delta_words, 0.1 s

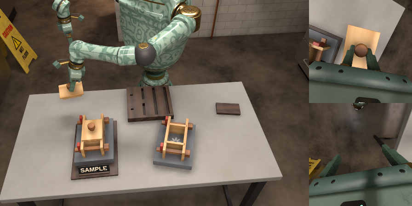R -466 921 1316, 0 100 0, 33 0 -95, 110. L -391 926 956, -33 94 -11, -29 1 96, 31. Base. Camera 1968, 0 74 68, 100 0 0

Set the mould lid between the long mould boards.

R right 1 tipaway 0 L right 54 up 4 near 24 ccw 7 close 31 B500500500
